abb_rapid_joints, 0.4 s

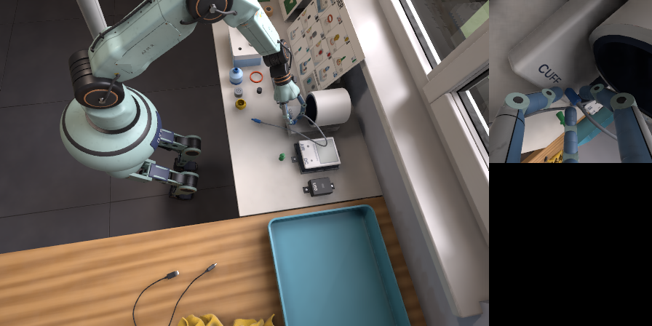R joints -21 43 95 -70 45 130, 558 64 60, 38 -51 -77, 48 -60 64, 27, tips 0 -20 146, 19 11 147, -19 11 147. Torso joints 198. Base. Camera 352 -428 913, 2 33 -94, 100 2 3
MoveAbsJ [-20.8,43.3,95.0,-70.3,44.8,130.0], vmax, fine, tool0;
g_MoveTo 27.0;
Set_thumb [0.0,-20.4,146.1];
Set_index [19.3,11.0,146.5];
Set_middle [-18.9,11.2,146.8];
Set_torso [198.0];
Set_base [0.0,0.0,0.0];

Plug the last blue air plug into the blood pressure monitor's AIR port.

MoveAbsJ [-23.4,39.8,96.0,-64.4,48.3,124.5], vmax, fine, tool0;
g_MoveTo 28.2;
Set_thumb [0.0,-22.1,147.0];
Set_index [19.1,11.4,147.0];
Set_middle [-18.7,11.2,146.9];
Set_base [-0.1,0.0,0.0];
